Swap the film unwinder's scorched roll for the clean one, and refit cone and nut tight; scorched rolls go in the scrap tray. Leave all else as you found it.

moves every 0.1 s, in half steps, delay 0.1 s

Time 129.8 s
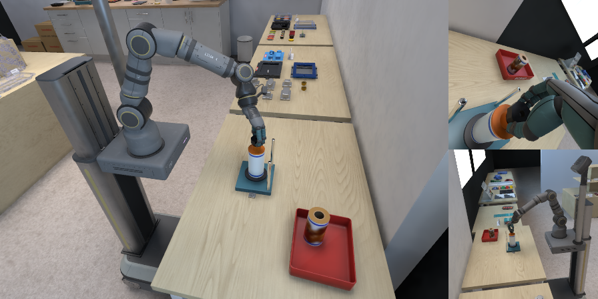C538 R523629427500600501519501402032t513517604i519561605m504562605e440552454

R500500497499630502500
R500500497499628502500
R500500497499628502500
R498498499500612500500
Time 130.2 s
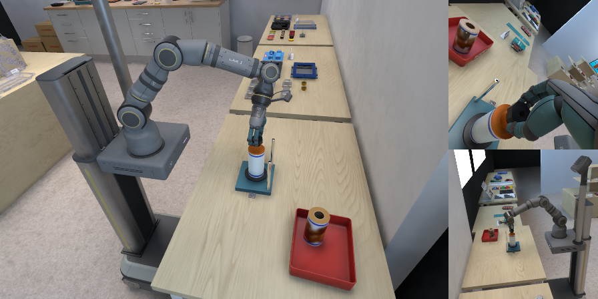C538 R523629427500600500443500418032t513517604i519561605m504562605e457562454

R498498499500592500500
R498498499500558500500t505532488
hold
hold
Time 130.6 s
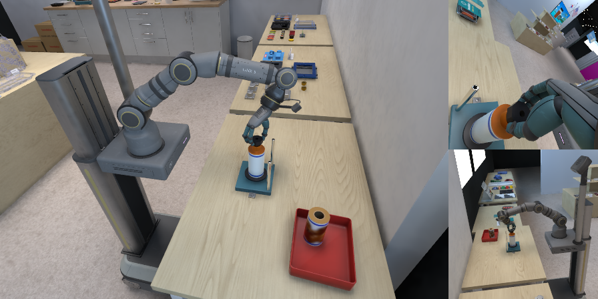C538 R522629426500600500410500456032t514517604i519561605m504562605e468573452

R498498499500502500500
hold
hold
hold
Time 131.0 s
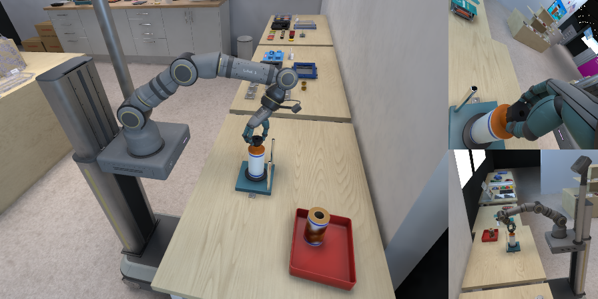C538 R522629426500600500409500458032t514517604i519561605m504561605e468574451

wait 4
Rt502520495i498487497m500492498
R500498497500498500500t500504500i500498500m500499500
R500498497500496500500t500499500i500501500m500501500
R498498499500490500500t500499500i501501500m500502500
R498498499500466500500t500499500i500502500m500502500
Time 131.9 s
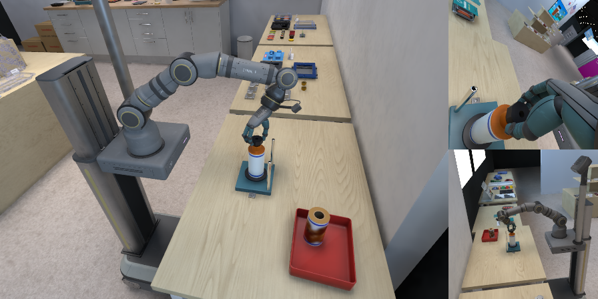C538 R522629426500600500410500457035t514515605i519563605m503563606e468574451

R498500499500436500500t500498500i500502500m500503500
R500500500500406500500t500494499i500506500m500506500
R500498500500386500500t498494499i499505500m500504500
R500498500500374500500t498497500i499503500
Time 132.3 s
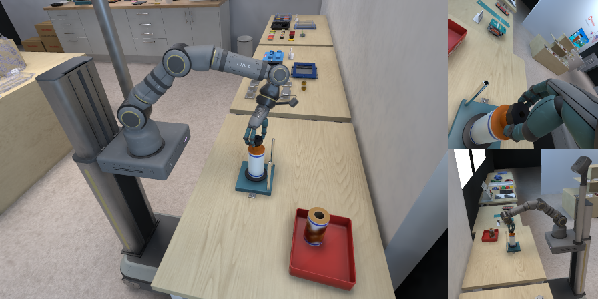C538 R522629426500600500434500425043t515511605i519566605m503567606e463568454

R500498500500370500500t498500500
R499498502500370500500t499502500
R499500502500372500500
R499500502500372500500
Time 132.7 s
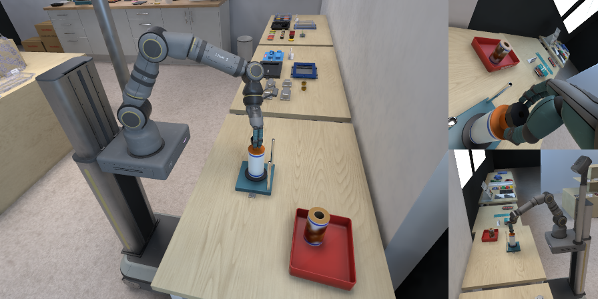C538 R523628427500600500506500400046t513509604i518568605m503568606e447555455

R499500502500374500500
R499500502501386498500
R499500502503398500500
R500500500503408500500
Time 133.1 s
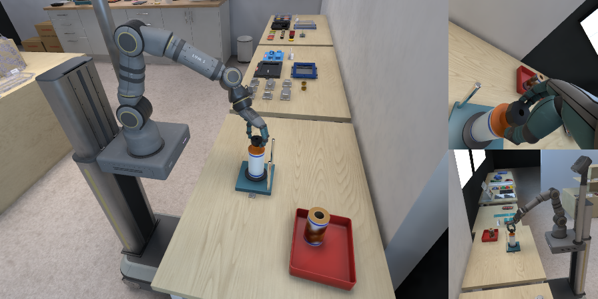C538 R522629427499600500571500430045t513510604i518568605m503568606e432549453

R501498498500414500500
R501498496498420499500
R501498496498422499500
R500500497500418500500
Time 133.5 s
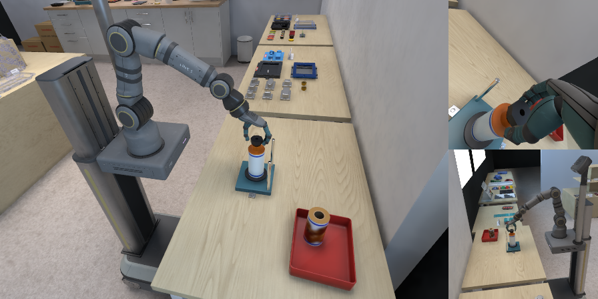C538 R522629427499600500597501474045t513510604i518568605m503568606e428548451

R501498498501408498500
R502498501501396498500
R503498500501384498500
R501498498501376498500e554536426
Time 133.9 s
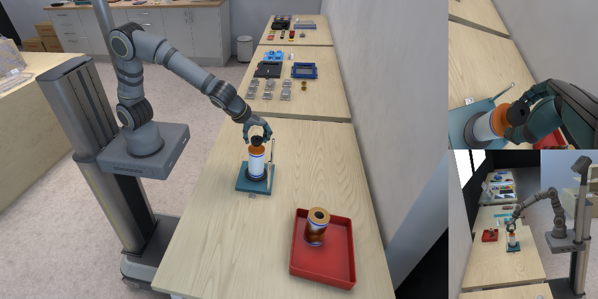C538 R522629427499600499596501529045t513510604i518568605m503568606e431550446

R500500497501372498500
R500500497503372500500
R500500497502372501500
R500500497500372500500
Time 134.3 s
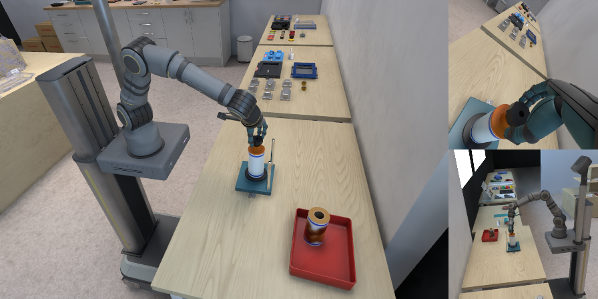C538 R522628427500600500548500587045t513510604i518568605m503568606e441557433

R500500497500370500500
R500500497500376500500
R500500497499396502500
R500500500499422502500
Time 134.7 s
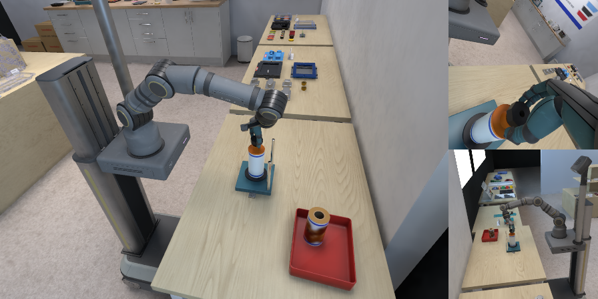C538 R522629426501600500474500596045t513510604i518568605m503568606e456571426

R498498499499454502500
hold
hold
R500500500
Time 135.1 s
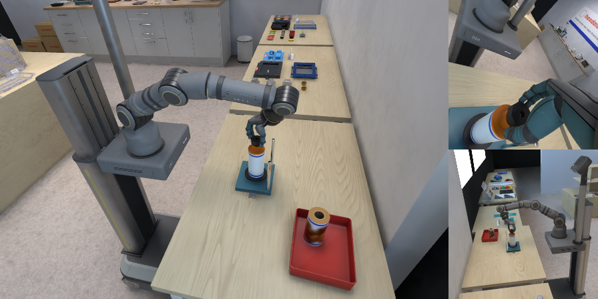C538 R522628426500600500448500586045t513510604i518568605m503568606e463578427

hold
Rt500504500i500496500m500495499
Rt500510500i500490500m500490499
R500498500500502500500t500512500i500488500m500487500
Ri500492500m500495500
R498500499500512500500t501512498i499494499m500497499
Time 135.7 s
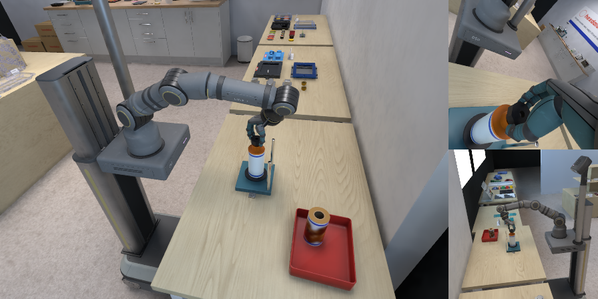C538 R522629426500600500449500586035t513514605i518562606m503562606e463578428

R500500500500538500500t502525493i499487496m501494496
R500500500500570500500t503532489i499482494m501490496
R500500500501600498500t502526492i499485495m501492497
R499498502501618498500t502523494i499484496m500489498
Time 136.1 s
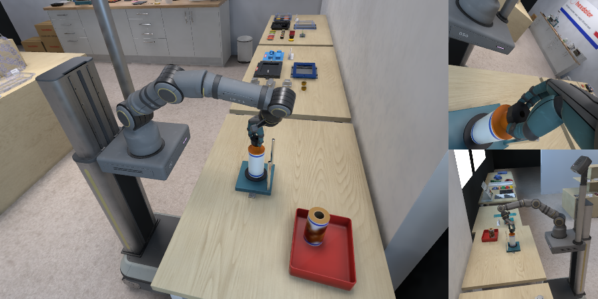C538 R522629426500600500466500594033t513517604i518561605m503562605e460574426

R500498503500628500500
R502498501500630500500
R502500501500630500500t502525493
R503500500500628500500t502528491i498483495m501489496
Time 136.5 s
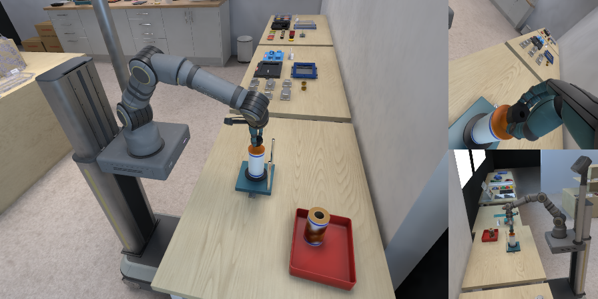C538 R522629427500600500538500592032t513516605i519561605m503562606e445560430

R503500500500628500500t503531489i498481494m501488496
R501500498500624500500t503532488i499480493m501487495
R501500498498614499500t503531489i499481494m500488496
R501500496498600499500t503532488i499479493m500487495
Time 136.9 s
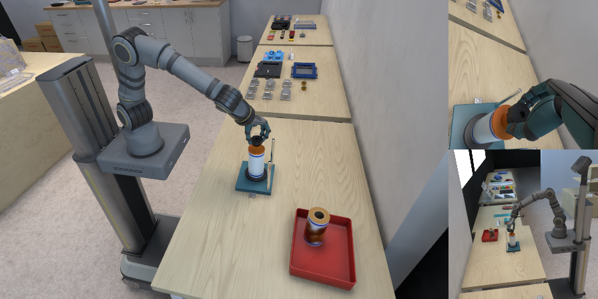C538 R522629427499600500592501539032t513517604i518561605m503562606e433551442

R502500497500590500500m500486495
R501500496500584500500
R502500497500578500500
R500500497499578502500
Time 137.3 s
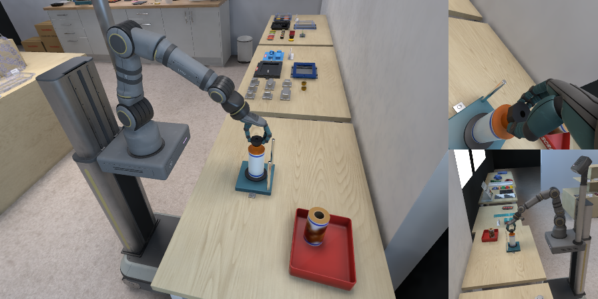C538 R522629428500600500598500482032t513518604i519561605m503562605e428549450

R501500496499584502500
R501500496497594500500
R502500494497606500500
R500500493497616500500
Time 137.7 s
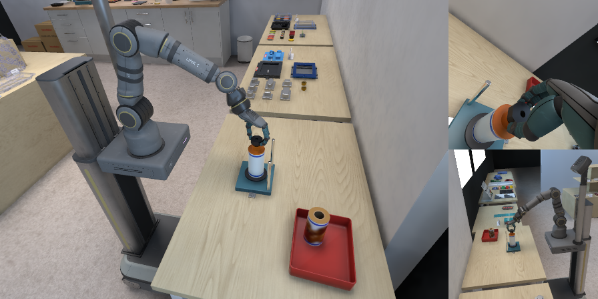C538 R522629428500600501578501437032t512518604i519561605m502562605e430549453

R500498493499624502500
R499498494498630503500
R499500494499630502500
R496500495499630502500
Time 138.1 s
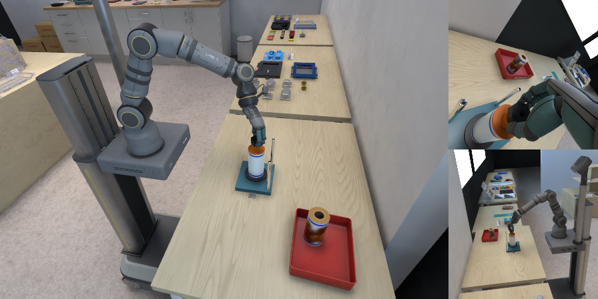C538 R523629427500600501517501401032t513517604i519561605m503562605e442553454

R496500495499630502500
R495498497499630502500
R497498498499620502500
R497498498500600500500
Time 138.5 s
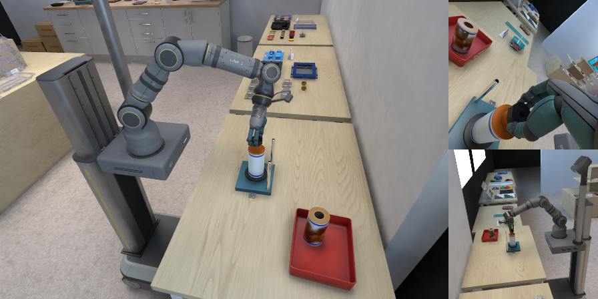C538 R523629426500600500441500419032t513517604i519560605m503562605e459564454

R496500499500572500500t503530490i498481494m501488496
R496498499500540500500t502523493i498485496m501490497
R497498500
Rt502527492i499483496m501489497
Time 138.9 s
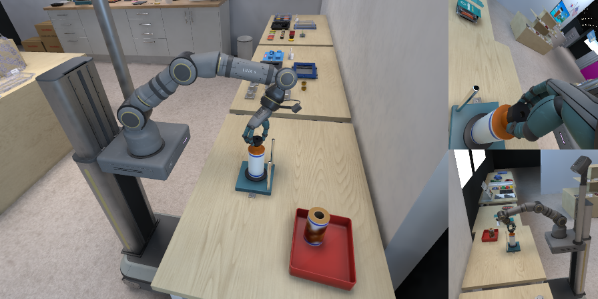C538 R523629426500600500410500457032t513517604i518561605m503562605e468574451

Rt502530490i499481494m501488496
Rt502533488i499479493m501487496
Rt501519495i500488497m501493498
Rt500502500i500499500m500499500
R499498502500496500500t500499500i500501500m500501500
R500498500500494500500t500499500i499502500m500502500
R500500500500480500500t500499500i499502500m500502500
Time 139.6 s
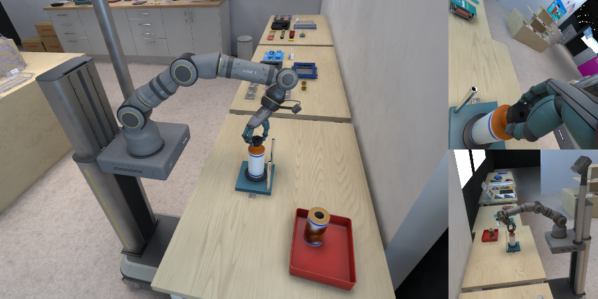C538 R522629426500600500409500458035t514514605i518562606m503562605e468574451

R500500500500454500500t500498500i500503500m500503500
R500500500500424500500t499494500i500506500m500507500
R500498500500398500500m500506500
R500498500500382500500t499497500i500503500m501502500
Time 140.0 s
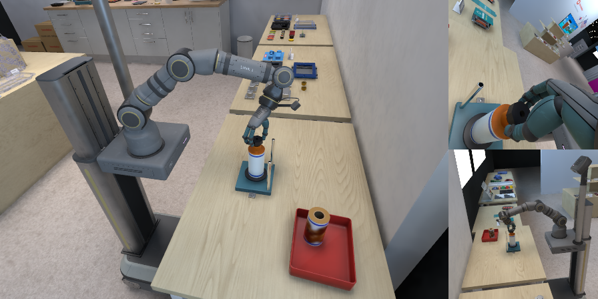C538 R523629426500600500421500438041t514512605i518565606m503566606e465570453

R500498500500376500500t499500500
R499498502500374500500
R499498502500374500500t500502500
R499500502500374500500t500501500
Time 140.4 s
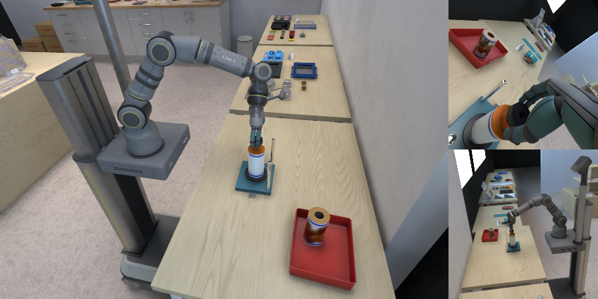C538 R523629426500600500482500402047t513509605i518568606m504568606e450557456

R499500502500374500500
R499500502500378500500
R497500500503386500500
R498500499503396500500
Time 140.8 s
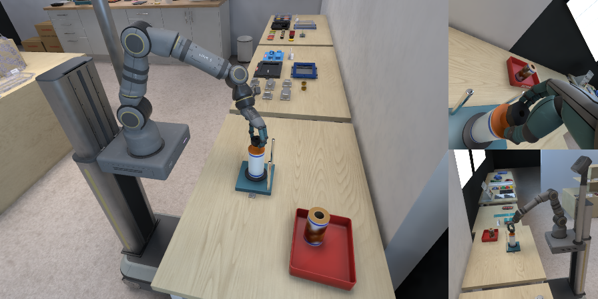C538 R522629427499600500555500417046t513510605i518568606m504568606e434550454

R500498497501408498500
R501498498498416499500
R502498497498422499500
R500500497500420500500
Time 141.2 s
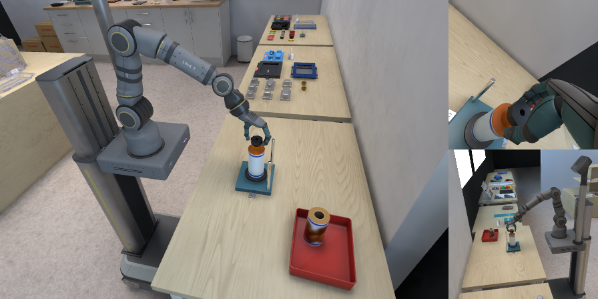C538 R522629427500600500592501461046t513510605i518568606m504568606e428548452

R501500498500412500500e513508460
R501498498501402498500
R501498498501392498500
R501498498503382500500
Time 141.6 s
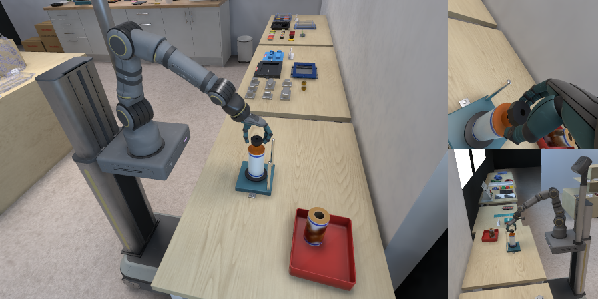C538 R522629427499600499599501511046t513510605i518568606m504568606e430549446

R501498498503374500500
R500500497501372498500
R500500497501372498500
R500502497500376500500
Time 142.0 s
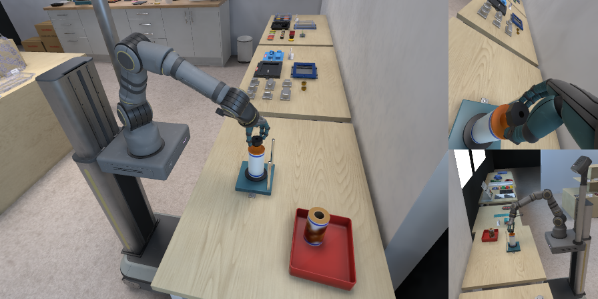C538 R522629427500600500566500575046t513510605i518568606m504568606e439556433

R500502497499390502500
R500502497499412502500
R498500499500446500500
hold
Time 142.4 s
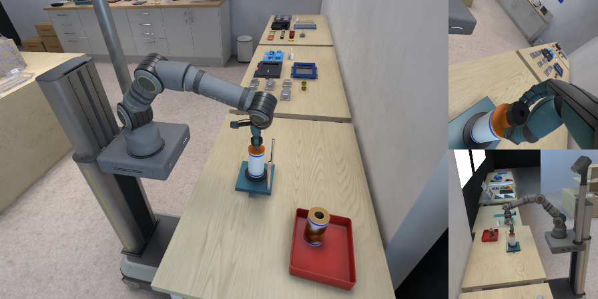C538 R522629427500600500504500600046t513510605i518568606m504568606e451567425

hold
hold
hold
hold
hold
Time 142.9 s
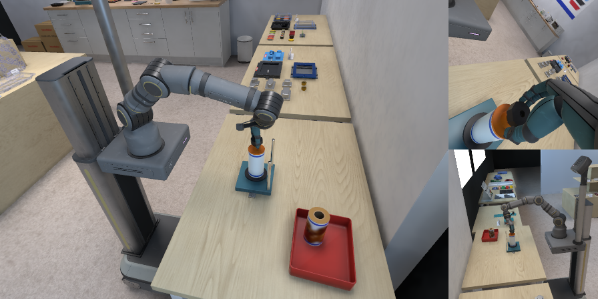C538 R522629427500600500493500600046t513510605i518568606m504568606e453569424

hold
R502500501
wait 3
Rt500502500i500498500m500497500
Rt500508500i500492500m500492500
Rt500512500i500488500m500488500
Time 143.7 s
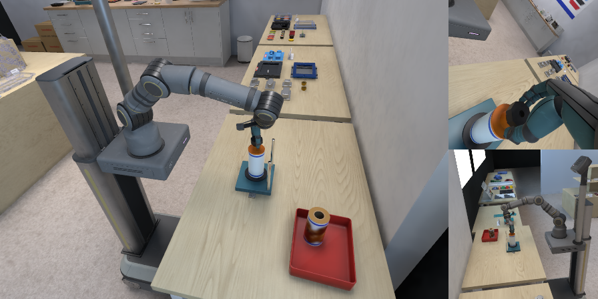C538 R522629427500600500493500600045t513510605i518568606m504568606e453569425

Rt500512500i500488500m500489500
Rt500503499i500497499m500498499
R500500497t501516496i500490497m500495497
Rt502529491i499483495m500491496
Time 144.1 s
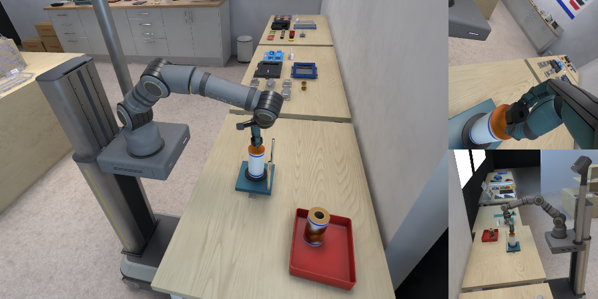C538 R522629427500600500493500600035t513514605i518562606m504562607e453569425

Rt503533489i499479494m500489496
Rt503532489i499478493m500487496
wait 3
R500498500500530500500
R500498500500564500500
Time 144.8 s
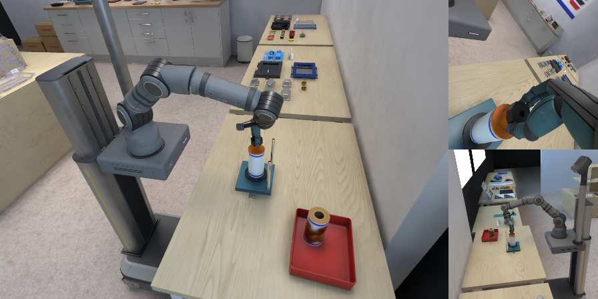C538 R522629427500600500493500600033t513517604i517562605m503562605e453569425

R500498500500600500500
R500498500500620500500
R500498500500624500500
R500498500500620500500
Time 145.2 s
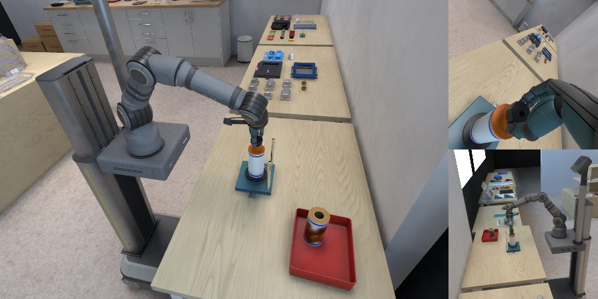C538 R522629427500600500541500591033t513516605i517562605m503562605e444560428

R500498500500606500500
R501498498500594500500
R501498498500582500500
R501498498501572498500
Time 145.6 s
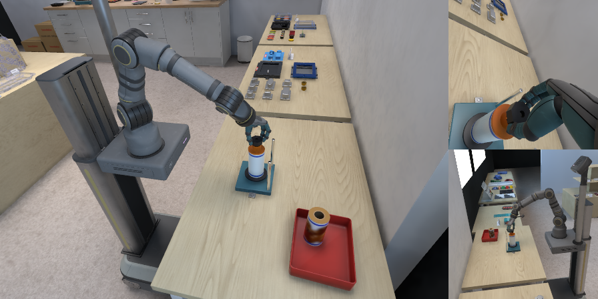C538 R522629427500600500589500545033t512517605i517562605m503562605e434552440

R501498498501558498500
R500498500500546500500
R500498500500528500500
hold
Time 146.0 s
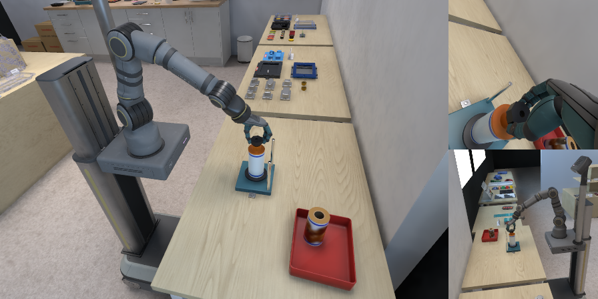C538 R522629427500600500600500508033t512517605i517562605m503562606e430549446

hold
hold
R498500499499526502500
R498500499499554502500
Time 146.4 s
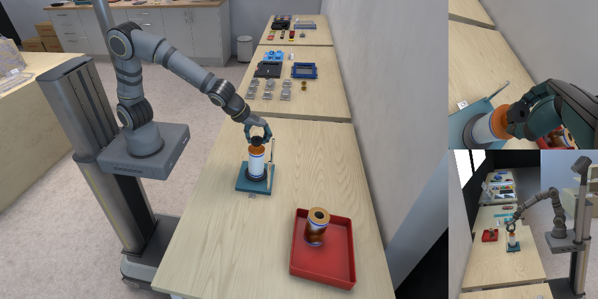C538 R522629427500600500600500503033t512517605i517562605m503562606e429549447

R498500499500574500500
R498500499500578500500
R498500499500578500500
R500500497500586500500
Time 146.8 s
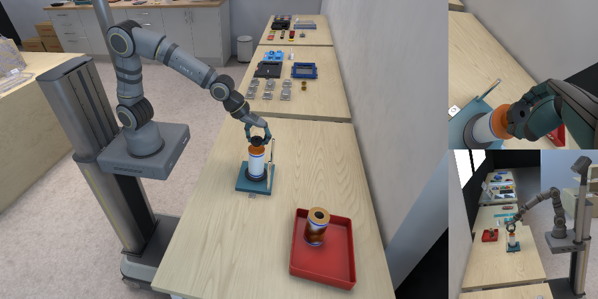C538 R522629427500600500595501467033t511517604i517562605m503562606e428549451

R500498497498594499500
R500498497498594499500
R500498497497588500500t508531489m500485495
R498498496499578502500t511531489
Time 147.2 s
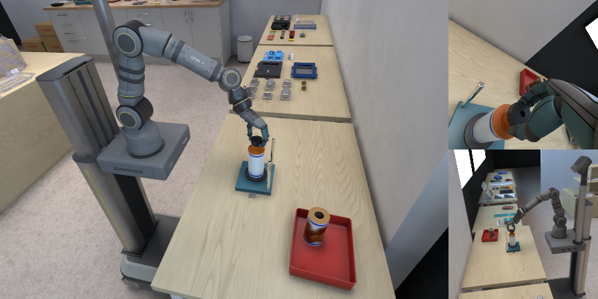C538 R523629427500600500566500424032t507518604i518561605m503563606e432549453

R498498496499570502500
R498498496500564500500t514531489
R500498497500556500500
R498498499500550500500t516532488
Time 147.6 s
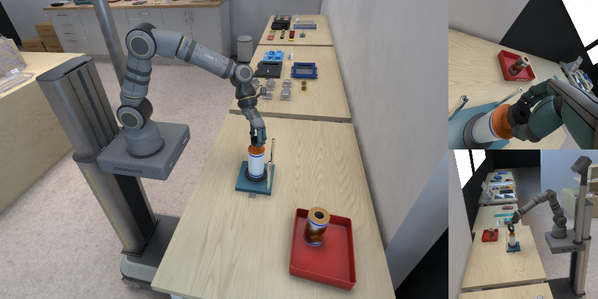C538 R523629427500600500528500404031t505518604i519560605m503561605e440552453

R498498499500546500500
R498498499500542500500t519532488
R498498499500538500500
R498498499500534500500t521532488i497479493
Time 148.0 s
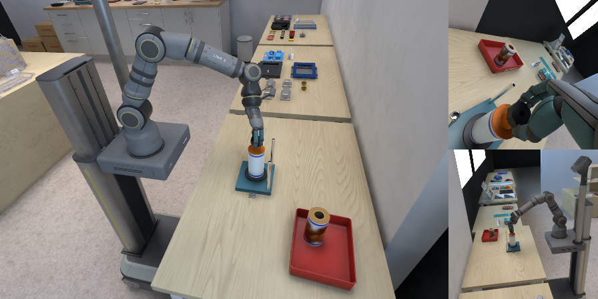C538 R523629427500600500501500400030t503518603i520560605m503561605e446555454

R498498499500532500500
R498498499502528501500t523533487
R500498500502526501500
hold
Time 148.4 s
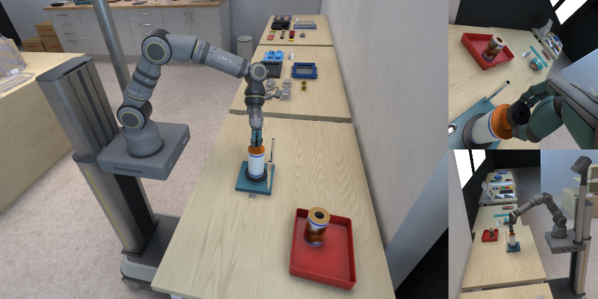C538 R522629427500600500483500401030t503518603i520560605m503561605e450557454

R500498500500512500500
hold
hold
hold
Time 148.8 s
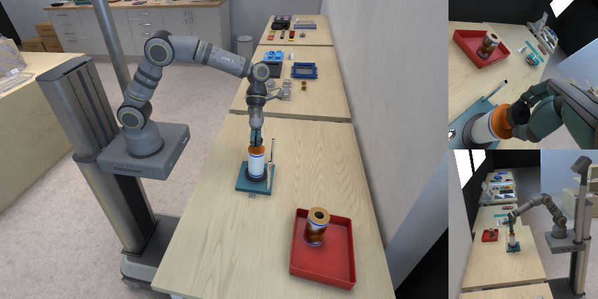C538 R522629427500600500477500403030t503518604i520560605m503561605e451558454

Rt514519496i497487497m500493498
R501498498500504500500t501502500i500499500m500499500
Rt500499500i500501500m500501500
R500498500500502500500t501498500i500502500m500501500
R500498500t502498500i500502500m500502500
Rt502498500i500502500m500502500
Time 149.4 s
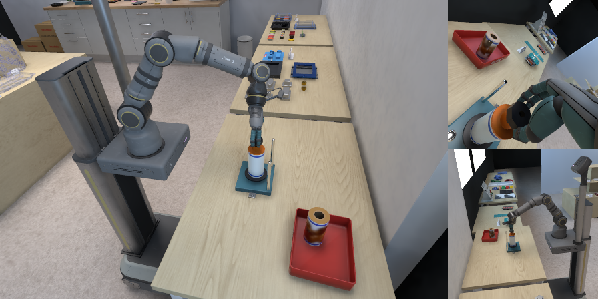C538 R523629427500600500477500403034t501516603i520562605m503562605e451558454

R500498500502500501500t505491500i499508500m500508500
R500496500t508486500i499515499m500513499
R500484497t508485501i498517500m500517500
R498468499t506485501i498517500m501518500
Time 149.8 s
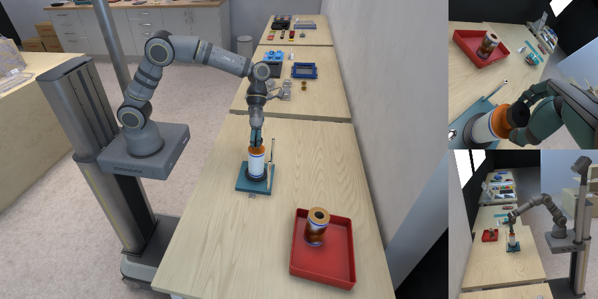C538 R523629427500600500477500403048t506509604i520570605m503570605e451558454

R490442500497502493500i499509500
R479424505496504485500t502494500i499504500m500505500
R465420508493504475500
R457428509492502470500m500499500
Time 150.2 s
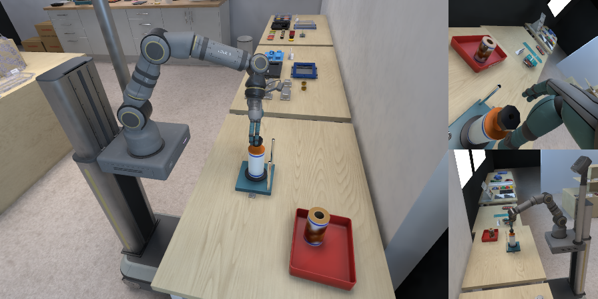C538 R521621427503600499476500403080t512494604i518585605m504586606e447555454

R454442510491500467500
R459452510492500470500
R465462508494500477500
R474468506497502481500
